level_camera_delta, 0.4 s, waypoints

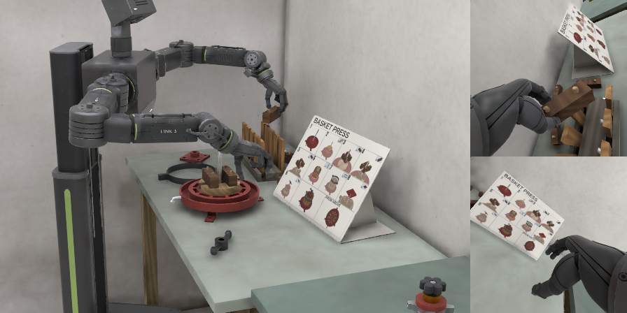R 55 618 1785, 22 96 16, 92 -26 29, 59, tips 12 4 105, 20 75 105, 6 75 106, -9 34 55, -18 33 50. L 149 623 2490, -5 99 -11, -89 0 45, 23, tips 13 -22 104, 20 -57 105, 5 -57 105, -9 -35 47, -18 -35 43. Base. Camera 847, 0 31 95, 100 -1 0

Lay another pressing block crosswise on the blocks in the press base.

R500500500500500500501t500500500i500500500m500500500r500500499l500500500 L433484345499544501486t502478492i499510497m499512496r500500500l500500500
